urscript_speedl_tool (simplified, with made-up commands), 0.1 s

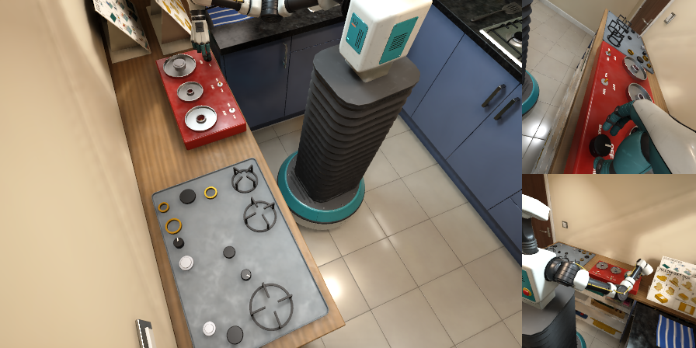R -245 961 1156, 0 100 0, 10 0 -100, 40, tips 15 19 125, 24 74 125, 6 74 125, -10 40 66, -21 39 60. Base. Camera 1975, 0 87 49, 100 0 0

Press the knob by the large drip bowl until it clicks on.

speedl(in_tool([0.003, 0.001, -0.005, 0.00, 0.00, 0.00]), a=5)
rq_move(148)
set_thumb([0.000, 0.000, 0.000])
set_index([0.000, 0.000, 0.000])
set_middle([0.000, 0.000, 0.000])
set_ring([0.000, 0.000, 0.000])
set_little([0.000, 0.000, 0.000])
set_base([0.000, 0.000, 0.00])
